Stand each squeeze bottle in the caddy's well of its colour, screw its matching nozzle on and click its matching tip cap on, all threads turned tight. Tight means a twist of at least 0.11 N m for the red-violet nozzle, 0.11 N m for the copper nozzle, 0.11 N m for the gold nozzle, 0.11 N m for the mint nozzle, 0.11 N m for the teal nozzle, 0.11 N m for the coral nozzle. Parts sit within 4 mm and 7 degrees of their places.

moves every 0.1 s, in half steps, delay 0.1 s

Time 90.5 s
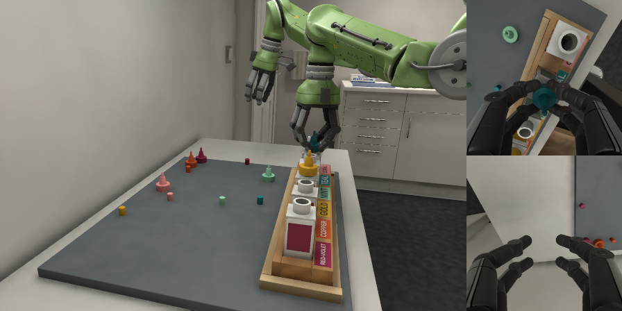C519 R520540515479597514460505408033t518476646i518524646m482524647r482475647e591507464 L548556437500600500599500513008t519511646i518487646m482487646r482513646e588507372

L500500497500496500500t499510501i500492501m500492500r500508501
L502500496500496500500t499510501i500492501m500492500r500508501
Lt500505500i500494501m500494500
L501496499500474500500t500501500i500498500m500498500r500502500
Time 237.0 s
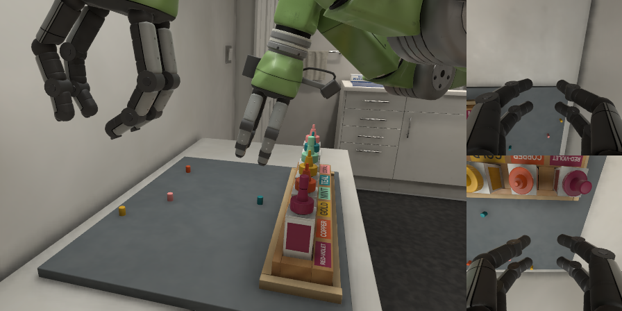C519 R508542380473596503481498402036t518474647i518526647m482526646r482474647e588512411 L471518326475597498405476519033t518524647i518476647m482476646r482524647e554494334

R423538591502498514500
R423544591502498514500
R423550591504498516500
R423552588504496516500
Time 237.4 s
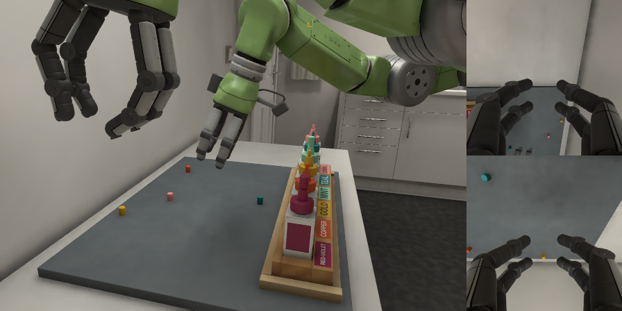C519 R491551399464593505483499401036t518474647i518526647m482526646r482474647e583517418 L471518326475597498405476519033t518524647i518476647m482476646r482524647e554494334

R425556587504496516500
R426560582504498516500
R428564578502498514500
R437562564501498513500
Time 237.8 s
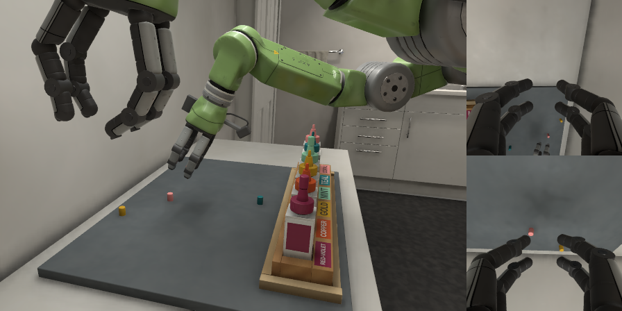C519 R474563417456589506485500401036t518474647i518526647m482526646r482474647e578520425 L471518326475597498405476519033t518524647i518476647m482476646r482524647e554494334

R449556548501498510500
R468542527
R483528511
R496514501
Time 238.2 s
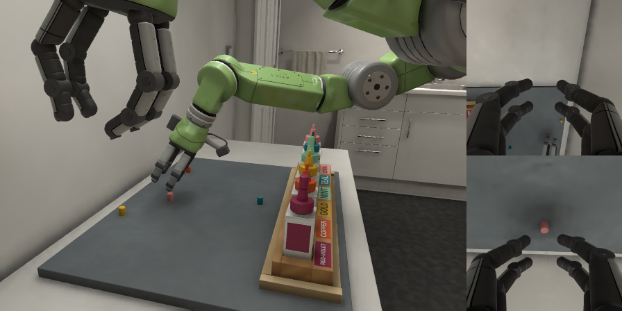C519 R464574425451587506486500401036t518474647i518526647m482526646r482474647e571520429 L471518326475597498405476519033t518524647i518476647m482476646r482524647e554494334

R501504499
hold
hold
R501510501t500503500i500497500m500498500r500503500
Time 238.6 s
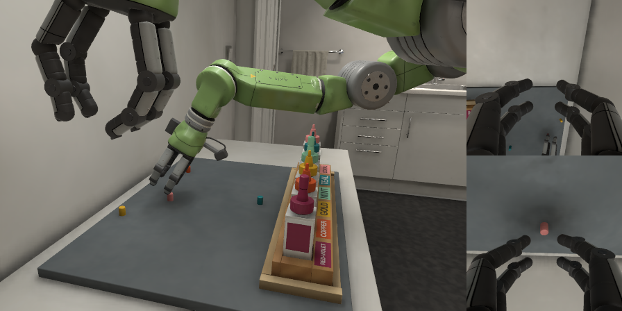C519 R463575425451587506486500401036t518474647i518526647m482526646r482474647e571520429 L471518326475597498405476519033t518524647i518476647m482476646r482524647e554494334

R499522501t500508500i500491500m500492500r500508500
R497526500t500512500i500487500m500488500r500512500
R499522501t500512500i500487500m500488500r500512500
R500514500t500501499i500497499m500498499r500503499
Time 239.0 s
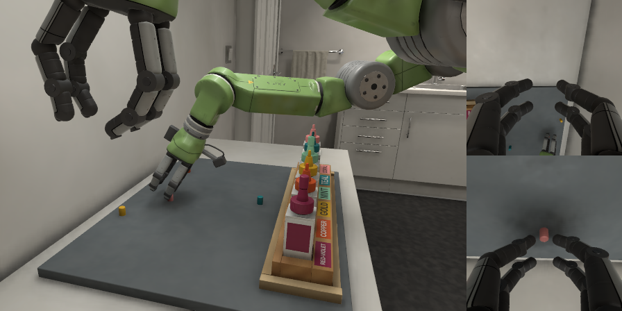C519 R462579425451587507486500401018t518483647i518518647m482518647r482482647e570520429 L471518326475597498405476519033t518524647i518476647m482476646r482524647e554494334

Rt500505498i500492497m500493497r500508497
Rt500501500i500499500m500496500r500504500
Rt500503500i500496499m500497500r500503500
R503498503t500505498i500492497m500495498r500505498
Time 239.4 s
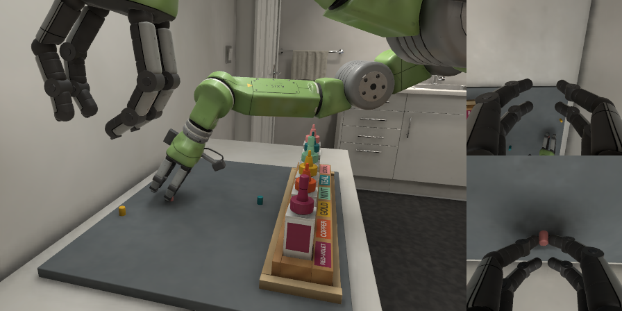C519 R462581425451587506486500401011t518486646i518514646m482512645r482489646e570520429 L471518326475597498405476519033t518524647i518476647m482476646r482524647e554494334

Rt500508496i500486494m500490495r500510495
Rm500491496
Rt500508497
Rr500505498
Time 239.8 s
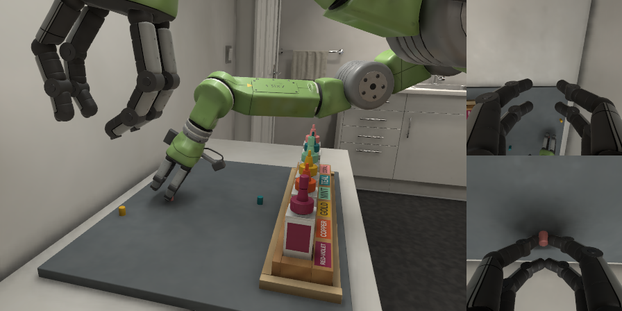C519 R462581425451587506486500401008t518487646i518512646m482507643r482494643e570520429 L471518326475597498405476519033t518524647i518476647m482476646r482524647e554494334

R504486502
R507472502
R521452508500502500500
R541440514500506500500
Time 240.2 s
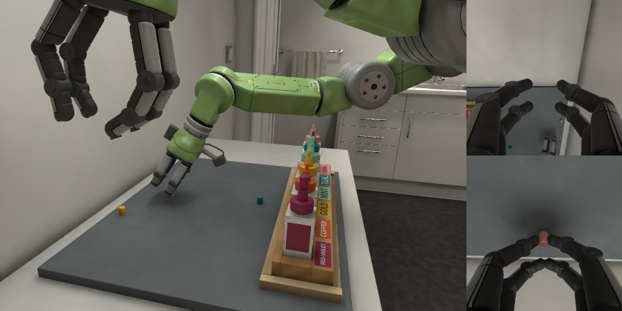C519 R464576425451587507486500401008t518487646i518511646m482507643r482494643e572521429 L471518326475597498405476519033t518524647i518476647m482476646r482524647e554494334

R566430526500508500500
R585426533500510500500
R598428537499514499500
R601434537500516497500
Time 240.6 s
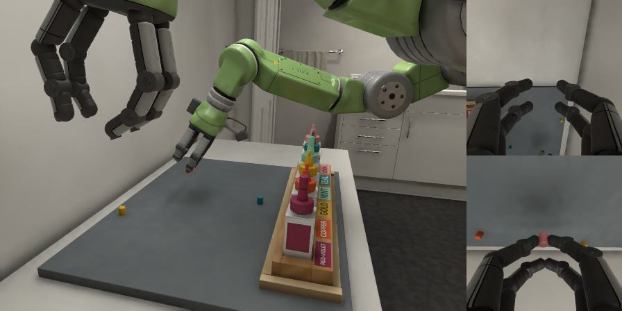C519 R480561431451587510479499402008t518487646i518511645m482507643r482494643e585526432 L471518326476597498405476519033t518524647i518476647m482476646r482524647e554494334

R603438540500516497500
R603442540500516497500
R606446541500516497500
R609450541500516497500
